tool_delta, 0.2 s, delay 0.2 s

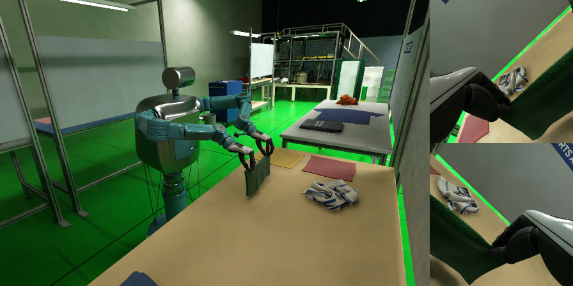R 146 473 951, 27 94 -19, 78 -33 -53, 0, tips 16 36 125, 21 50 126, 6 49 125. L 260 476 1120, 27 95 -17, -79 32 53, 0, tips 15 -36 125, 21 -49 125, 4 -51 125. Base. Camera 1435, -1 34 94, 100 3 0

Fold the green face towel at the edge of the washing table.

R444511504494499500500t505541478i497473486m499489493 L556487503507501502500t506460478i497525485m501514492 B500500500
